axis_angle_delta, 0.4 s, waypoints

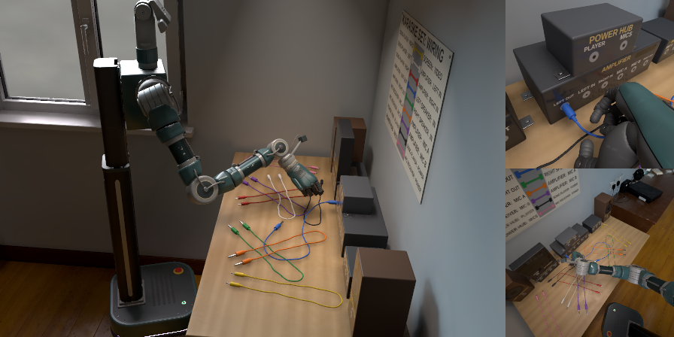R 626 -293 856, 51 15 -85, 28 -96 0, 12, tips 17 27 106, 17 66 108, 6 43 73, -10 41 63, -22 40 58. Base. Camera -11 -1751 1767, 23 86 -46, 97 -24 2

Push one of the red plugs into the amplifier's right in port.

position: -3.9 2.1 1.3; rotation: 0.00 0.00 1.00 25.6; thumb: 0.0 0.0 0.0; index: 0.0 0.0 0.0; middle: 0.0 0.0 0.1; ring: 0.0 0.0 0.2; little: 0.0 0.0 0.1
base: 0.0 0.0 0.0
